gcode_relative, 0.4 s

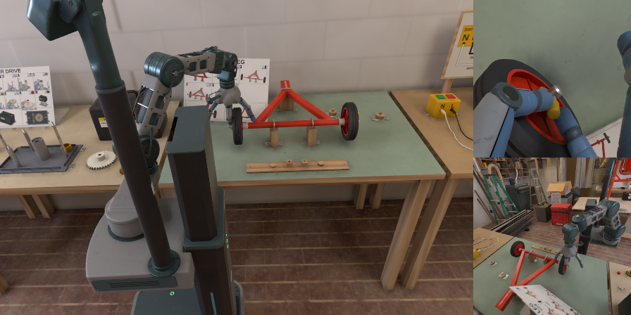R -246 -513 135, 1 -6 -100, -4 -100 6, 8, tips 0 -12 156, 97 0 155, 0 15 157, -97 0 156. Base. Camera -296 752 875, 2 -80 -60, -100 2 -6

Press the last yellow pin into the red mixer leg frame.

G91 G1 X0.0 Y0.0 Z0.0 A0.0 B0.0 C0.0 S159.2
M100 (thumb) 0.0 -83.3 5.2
M100 (index) -4.1 0.0 1.9
M100 (middle) 0.0 90.4 11.1
M100 (ring) 2.1 0.0 1.1
